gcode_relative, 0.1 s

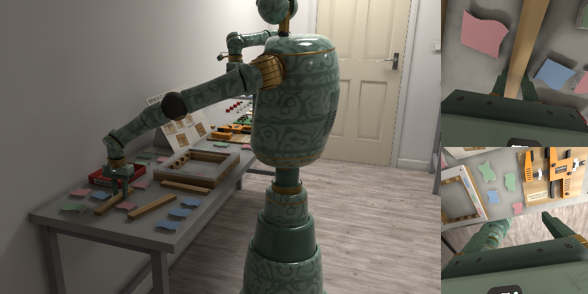R 330 -287 307, 0 0 -100, 0 -100 0, 110. L 542 399 18, 0 0 -100, 100 0 0, 29. Base. Camera -337 1597 708, 35 -88 -33, -93 -36 -1

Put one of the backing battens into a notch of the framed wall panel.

T2 G91 G1 X-0.1 Y-0.3 Z4.9 A0.0 B0.0 C0.0 S0.0
